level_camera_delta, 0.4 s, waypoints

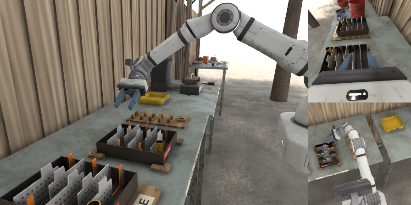R -111 226 738, -28 56 -78, -94 0 33, 46. Base. Camera 372, 0 28 96, 100 0 0

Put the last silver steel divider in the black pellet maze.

R520468556500500499514
